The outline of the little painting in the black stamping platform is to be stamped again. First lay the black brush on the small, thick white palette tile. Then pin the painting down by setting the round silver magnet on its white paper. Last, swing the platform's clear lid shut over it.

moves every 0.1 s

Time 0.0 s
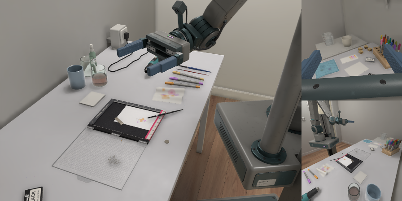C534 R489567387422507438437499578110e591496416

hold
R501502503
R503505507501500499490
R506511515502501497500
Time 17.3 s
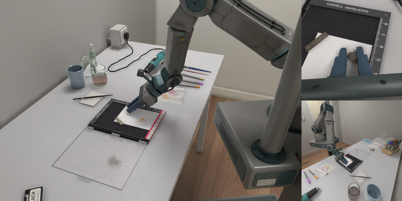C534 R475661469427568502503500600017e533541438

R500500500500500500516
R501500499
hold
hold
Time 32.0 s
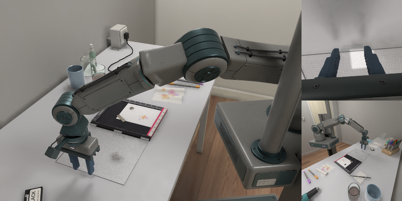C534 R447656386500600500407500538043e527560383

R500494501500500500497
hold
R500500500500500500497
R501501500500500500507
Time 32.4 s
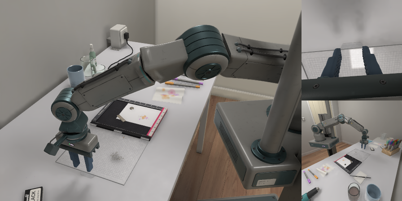C534 R447654386500600500407500538037e527559383

R500503499
R500508498500500500512
R500513498
R500516498500500500504
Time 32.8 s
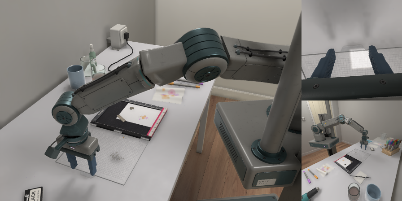C534 R447658385500600500407500538059e527562383

R499515499
R500512500
R501508501
R501504501
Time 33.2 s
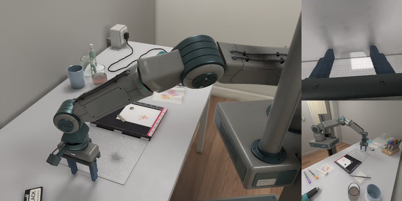C534 R447663385500600500407500538063e526565383

R500502500
hold
hold
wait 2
R501500502
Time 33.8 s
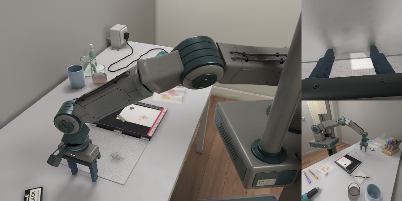C534 R447664385500600500407500538063e525565383

R501501503
R501502503
R501503502
R501503501
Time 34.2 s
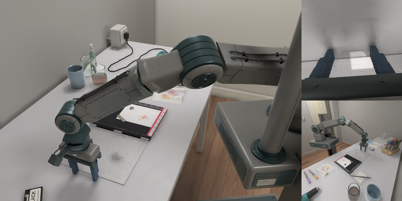C534 R447665386500600500407500538063e525565383

R501504501
R501504501
R501504501
R500500500
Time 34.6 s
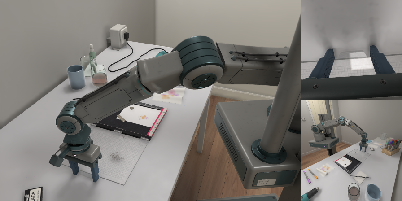C534 R448665386500600500407500538063e525566383

hold
hold
hold
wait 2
R501500500500500500490
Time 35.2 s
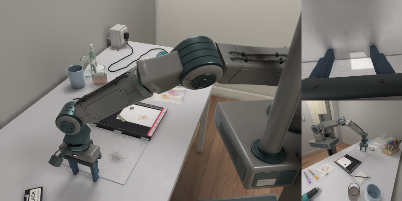C534 R447665386500600500407500538063e525566383

hold
hold
hold
R501500500500500500494
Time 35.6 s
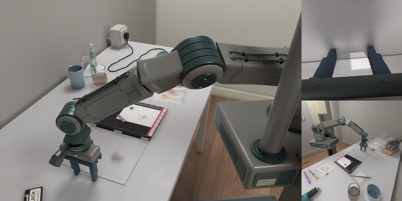C534 R448665386500600500407500538053e525566383

hold
hold
R500500501
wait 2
R501500502
R501499502
R501498502
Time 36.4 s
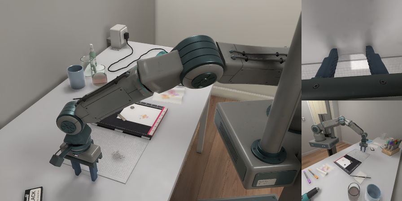C534 R448665387500600500407500538049e525565383

R501497501
hold
hold
hold
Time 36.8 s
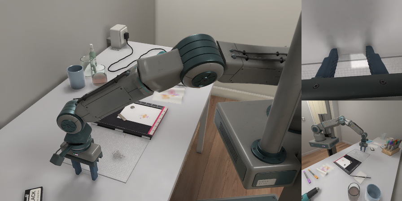C534 R448665387500600500407500538049e526565383

R500497500
R500495501
R500494501
R501492501
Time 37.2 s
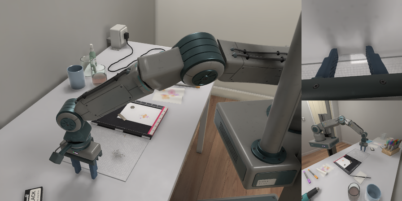C534 R448663387500600500407500538049e526564383

R501490501
R501487502
R501485502
R501483503
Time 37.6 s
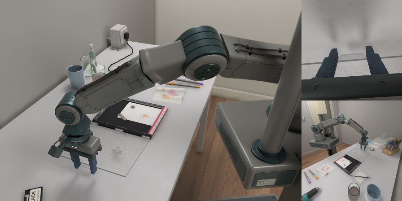C534 R448657388500600500407500538049e527560384

R502481503
R502479504
R502477505
R503477507
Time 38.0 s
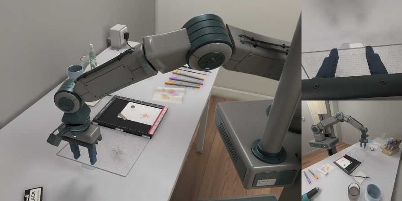C534 R449648389500600500407500538048e529554384

R503478508
R502485505
hold
hold
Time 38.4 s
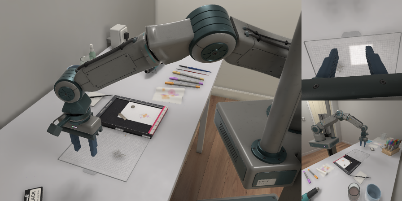C534 R450644391500600500407500537048e530550385

R500500500
hold
hold
hold
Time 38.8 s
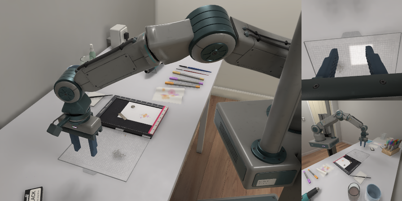C534 R450644391500600500407500537048e530550385

hold
hold
R500504499500500500503
R500510498500500500509
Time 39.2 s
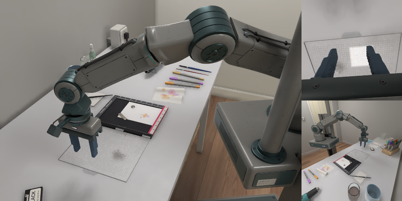C534 R450645391500600500407500537057e530550385

R499520496
R498528494500500500505
R497531494
R497529495
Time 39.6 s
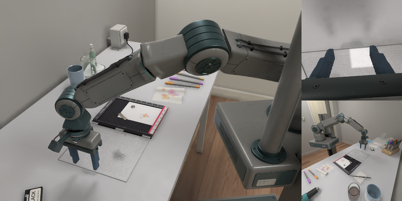C534 R449656389500600500407500537062e527557385

R499524497
R500518499
R501512500
R500506501
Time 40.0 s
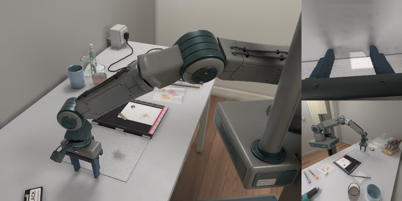C534 R448663388500600500407500538062e526563384

R500503501
hold
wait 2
R501500500
R502501501
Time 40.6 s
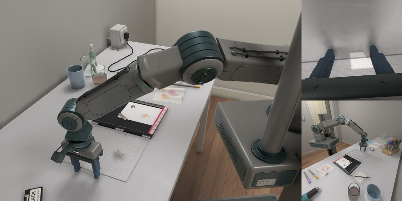C534 R449664388500600500407500538062e525563385

R503502502
R502503502
R501504501
R500504501
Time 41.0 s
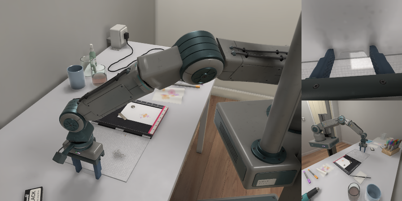C534 R449665389500600500407500538062e525563385

R500500500
hold
hold
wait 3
R500500500500500500490
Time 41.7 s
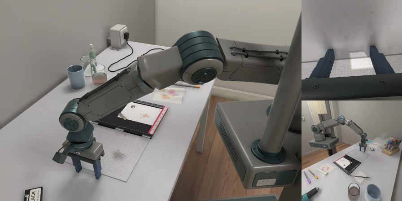C534 R449665389500600500407500538061e525563385

hold
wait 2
R501498501
R501497501
R501495501502500499500
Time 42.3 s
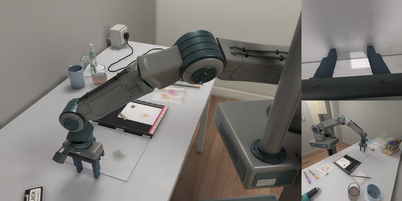C534 R449665389500600500407500538053e526563385

R501493501504500498500
R500492501505500498500
R500492502506500498500
R501492502507500497500
